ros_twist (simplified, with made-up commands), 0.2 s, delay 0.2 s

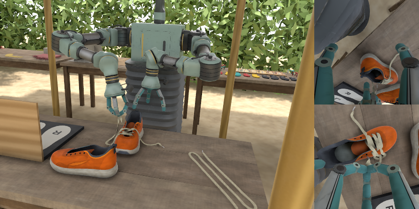R 460 -72 114, 11 24 -97, 71 -70 -10, 0, tips 0 -7 134, 6 4 135, -5 3 133. L 313 27 127, 6 -5 -100, 22 97 -3, 142, tips 0 82 147, 71 -41 147, -71 -41 147. Base. Camera 1478 313 535, -93 -19 -32, -22 97 5

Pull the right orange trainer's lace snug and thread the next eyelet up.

right_twist: {linear: {x: -0.002, y: 0.008, z: -0.015}, angular: {x: 0.00, y: 0.00, z: 0.00}}
right_gripper: {position: 0.000}
right_thumb: {thumb_x: 0.000, thumb_y: 0.000, thumb_z: 0.000}
right_index: {index_x: 0.000, index_y: 0.000, index_z: 0.000}
right_middle: {middle_x: 0.000, middle_y: 0.000, middle_z: 0.000}
left_twist: {linear: {x: 0.000, y: 0.000, z: 0.000}, angular: {x: 0.00, y: 0.00, z: 0.00}}
left_gripper: {position: 0.142}
left_thumb: {thumb_x: 0.000, thumb_y: 0.000, thumb_z: 0.000}
left_index: {index_x: 0.000, index_y: 0.000, index_z: 0.000}
left_middle: {middle_x: 0.000, middle_y: 0.000, middle_z: 0.000}
cmd_vel: {linear: {x: 0.000, y: 0.000}, angular: {z: 0.00}}
